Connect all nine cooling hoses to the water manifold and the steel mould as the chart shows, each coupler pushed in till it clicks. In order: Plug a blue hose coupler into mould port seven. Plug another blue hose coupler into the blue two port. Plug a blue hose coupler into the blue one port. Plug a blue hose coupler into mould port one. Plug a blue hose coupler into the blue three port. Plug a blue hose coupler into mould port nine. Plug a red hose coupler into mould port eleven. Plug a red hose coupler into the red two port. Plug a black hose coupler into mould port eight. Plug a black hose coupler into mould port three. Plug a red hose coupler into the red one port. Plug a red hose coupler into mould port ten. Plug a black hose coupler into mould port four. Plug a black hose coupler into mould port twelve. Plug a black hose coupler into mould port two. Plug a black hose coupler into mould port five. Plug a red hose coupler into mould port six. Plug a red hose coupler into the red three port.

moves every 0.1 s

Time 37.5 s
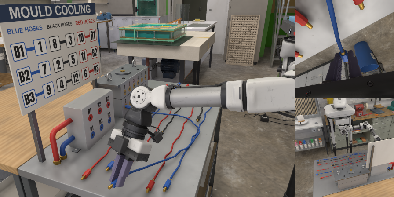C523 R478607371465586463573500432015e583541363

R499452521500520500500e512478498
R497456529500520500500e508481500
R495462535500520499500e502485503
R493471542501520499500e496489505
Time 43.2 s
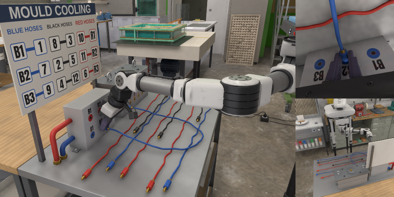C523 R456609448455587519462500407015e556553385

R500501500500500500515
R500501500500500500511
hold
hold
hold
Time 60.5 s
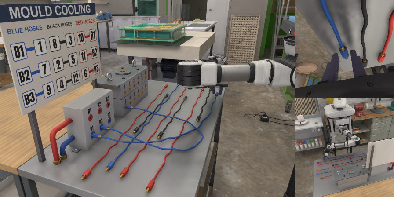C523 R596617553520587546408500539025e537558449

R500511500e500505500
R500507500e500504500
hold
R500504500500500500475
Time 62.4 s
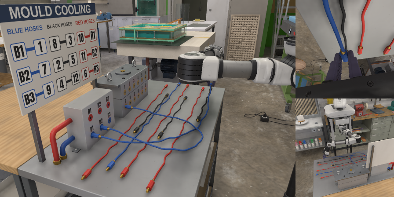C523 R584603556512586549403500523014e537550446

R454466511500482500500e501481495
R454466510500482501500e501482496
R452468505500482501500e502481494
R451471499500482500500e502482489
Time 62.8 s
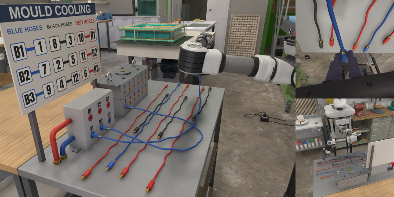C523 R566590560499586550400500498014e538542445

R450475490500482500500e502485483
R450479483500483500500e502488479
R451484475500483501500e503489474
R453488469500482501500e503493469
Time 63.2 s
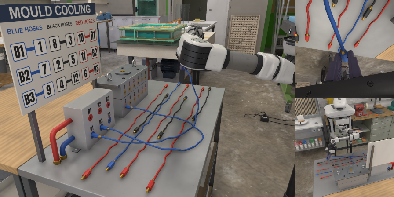C523 R545581554487586549404501474014e538537436

R457494463500482500500e505494466
R459497459500482500500
R460500457500483500500
R461499457499483500500e508497468
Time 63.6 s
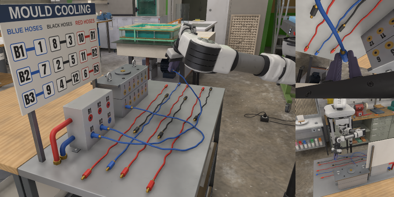C523 R528579538475586544413501451014e541536422

R461500457499482500500e509495470
R461500457499482501500e510494471
R461500457500482501500e510497473
R462500456500482500500e510498475
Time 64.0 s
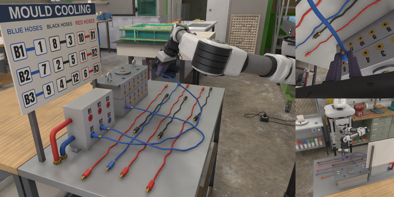C523 R512579521465586536428500431014e544534410

R462500456500482500500e509500479
R462500456499483500500e509499481
R462502457499483500500e508499484
R462505458500483500500e507500486
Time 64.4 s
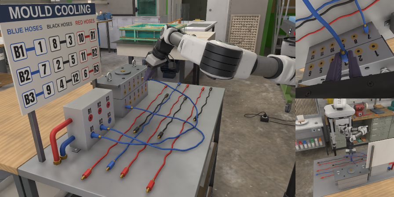C523 R496579503458587526447500415014e548534402

R463515466500485500500e503506491
R466524475500489500500e499513496
R475529489499494500500e495515503
R484526499e495514504
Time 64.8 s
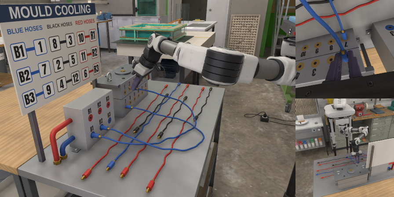C523 R482588493454587519462500408014e548538400

R493516503e496508505
Re499503501
R500500500
hold
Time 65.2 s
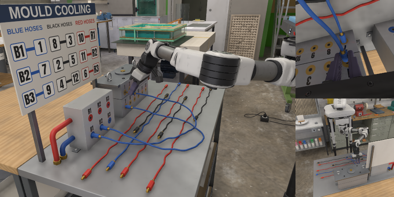C523 R480592493454587519462500407014e547540401

hold
R499501500
R498501501
R496501501
R495500502
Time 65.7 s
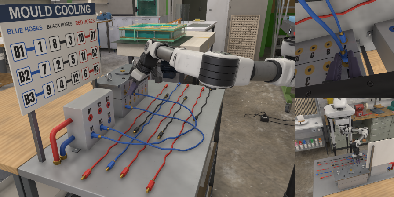C523 R479592494454587519462500407014e547541402

R495500502
R495500503
R495500502
R494500503
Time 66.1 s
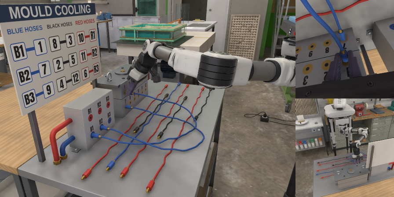C523 R478592494454587518462500408014e546541403

R493500503
R492500503
R491500504
R490500504
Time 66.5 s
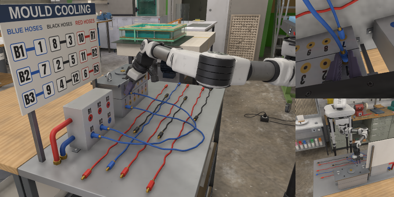C523 R476592495455588518462500407015e545542405

R491500504
R489500505
R487500505e498499505
R499502500500500500500
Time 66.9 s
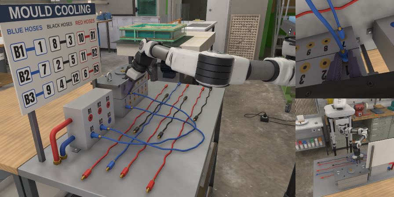C523 R476592495457588517462500407015e545542406

hold
hold
hold
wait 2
R500501500
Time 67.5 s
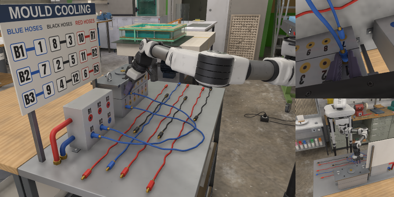C523 R476592495456588517462499407014e545541406

hold
hold
hold
R500500500
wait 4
R500500500500500500515
R500500500500500500511
hold
hold
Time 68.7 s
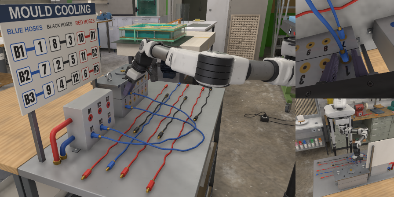C523 R476592495456588518462500407026e545541406

hold
hold
R501496499500500499500
R504486496499500498500
R506477489499496498500
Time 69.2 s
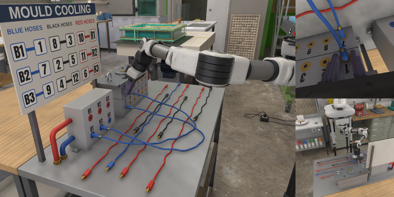C523 R476591495457588517462500407025e545540405

R507473480499490499500
R505476471499484500500e510480488
R502484463499482500500e512482485
R499492458500481500500e512488483
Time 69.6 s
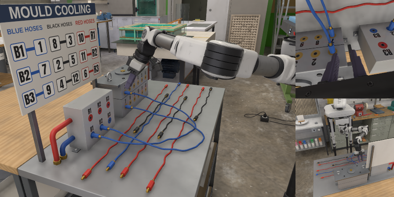C523 R478580484455589508480499402025e549533401

R497498456500481500500e512494482
R496499456499481501500e511495484
R497501457499481501500e511495485
R498501457499481501500e511495486
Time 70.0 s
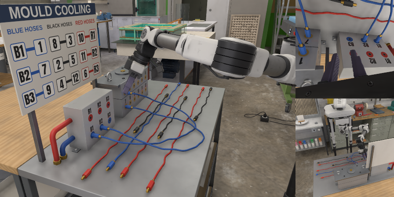C523 R477580466454589495507498400025e554531394

R498500456499481500500e510496487
R497500456499481500500e510497488
R497502457499481501500e509497489
R497505458499481501500e508499490
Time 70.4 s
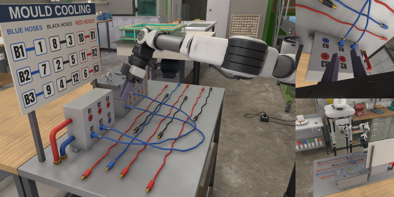C523 R476580451456589484530498405025e558530388

R497507458499481501500e507500491
R497509458499481501500e506502492
R496511459499481501500e504505493
R496515460499481500500e502506495
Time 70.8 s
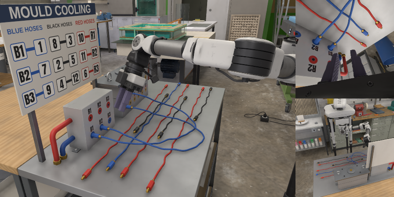C523 R474583433461588472554497416025e560530385

R496518462500481500500e501507496
R496520463499481501500e500508497
R495522465499481501500
R495524467499481501500
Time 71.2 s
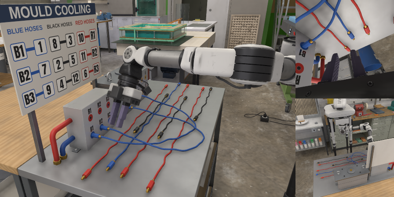C523 R472592416471587461577497436025e560534384

R495526469499481501500
R495526472499482501500
R496524477499485500500e493513505
R497517484499489500500e494509505
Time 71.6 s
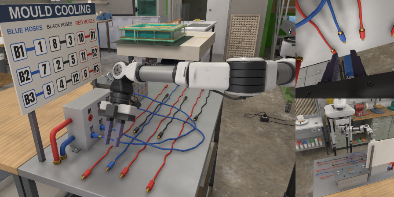C523 R470601406480587455589497455025e557541385

R499508491e498503502
hold
hold
hold
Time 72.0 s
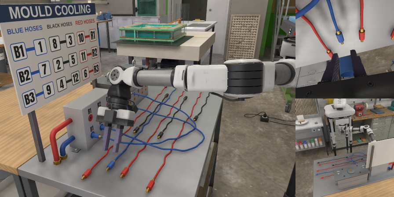C523 R470605403483587453592497462025e557542385

hold
R499508501500500501500
R498517502
R498523502501500502500
R498523502501500502500
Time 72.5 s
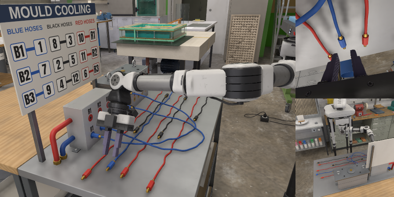C523 R469610403482587453592499462025e556545385

R500520501
R500517501e500506500
R500514500
R500512500
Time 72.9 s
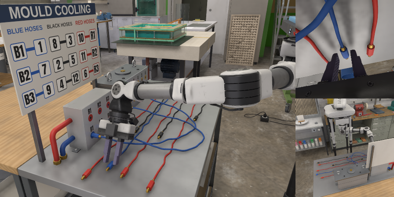C523 R469617403481587454592500462025e556548385

hold
R500503500
hold
R500501500500500500475
hold
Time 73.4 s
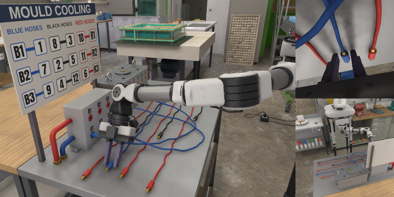C523 R469619404481586454592500462025e556549385

hold
hold
hold
hold
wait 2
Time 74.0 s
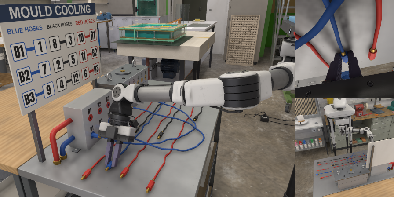C523 R469619404481586454592500462014e556549385

R500489500500502500500
R499477501500505500500
R498466503500511500500e508479493
R499464504500516500500e512476490
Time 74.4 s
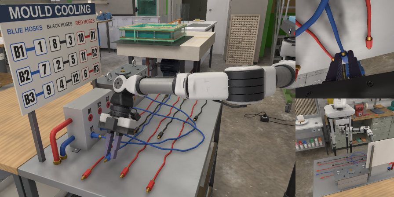C523 R468610404476586456588500452014e558545384

R499462505500519500500e515476488
R500463506500520500500e515481488
R499462507500520500500e515481489
R500463509501520499500e515482490
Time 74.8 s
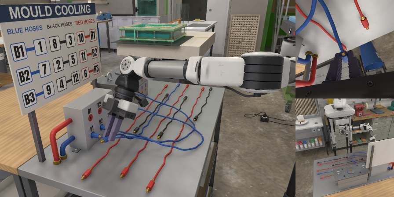C523 R468594407464586464571500430014e564536379

R500464513501520499500e513483493
R501466517500520500500
R501469521500520500500
R502472526500520500500
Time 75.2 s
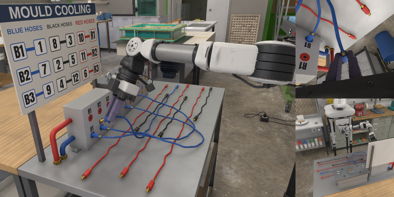C523 R469581414456586476548500412014e568531376

R502478531500520500500e503492500
R503484535500520499500e500494502
R503491538501520499500e497499503
R503497540501520499500e496503503
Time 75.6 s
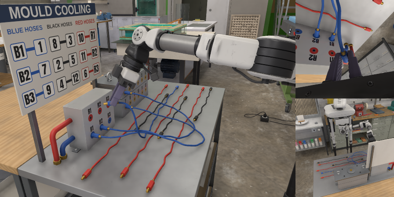C523 R470575429451586489522500402014e568528377

R504502540500520500500e494507503
R504504541500520500500e493507504
R503508540500520500500e491509505
R502511538501520500500e490511506
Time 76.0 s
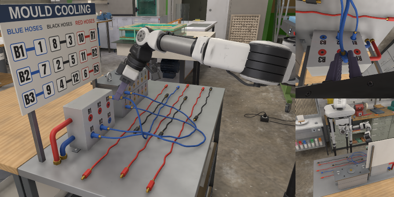C523 R472577445450586503493499400014e565531379

R502518535501520499500e490515505
R501523531500520499500
R499530524500518500500
R497536517500515500500
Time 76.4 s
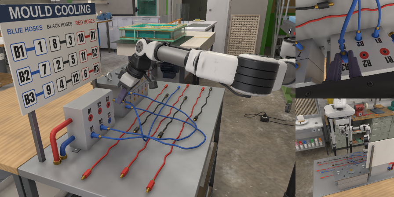C523 R472587457453587516467500405014e561538381

R495546509500509500500e494526501
R493551506e494524503
R493547504
R493536503
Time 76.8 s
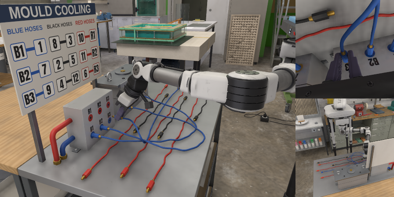C523 R469606459454587519462500407014e559549382

R495519501
hold
R500500500
hold
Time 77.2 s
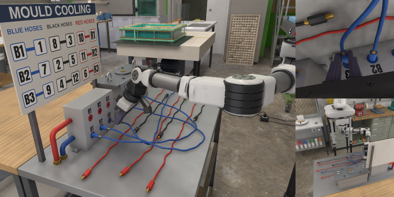C523 R468609459453586519462500407014e558552383

hold
R499500501
R497500501
R495500502
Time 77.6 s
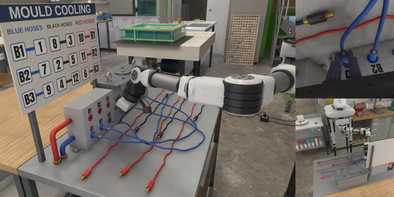C523 R467609460453586519462500407014e557552383

R495500502
R495500502
R495500502
R494500502
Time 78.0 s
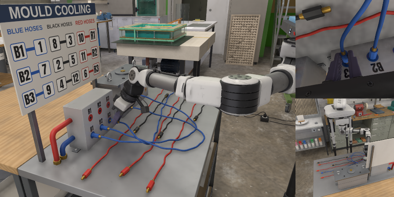C523 R465609460454587518463500407014e556552385

R494500503
R493500504
R493500504
R492500504e495498504
